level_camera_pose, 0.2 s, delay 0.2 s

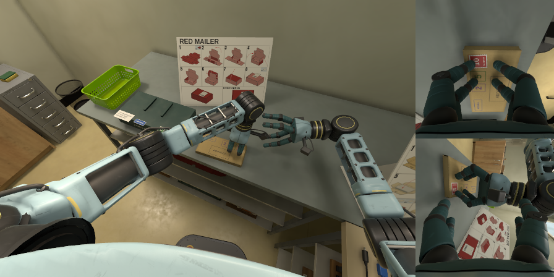R 209 467 362, -95 27 16, -28 -96 -3, 112, tips 18 -66 131, 19 66 131, -19 66 131, -19 -66 131. L 111 563 357, -4 100 -1, -34 -3 -94, 29, tips 19 21 131, 19 -24 131, -19 -20 131, -19 21 131. Base. Head 10 54. Camera 1395, 0 81 58, 100 0 0
R552617341405527516472404497112t500500500i500500500m500500500r500500500 L528641339496600499466497406029t500500500i500500500m500500500r500500500 B500500500 E500500

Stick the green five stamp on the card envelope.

R552617341405528516472404497112i500499500m500500499r500501500 L527641337495600498466497406026i500503500m500500499
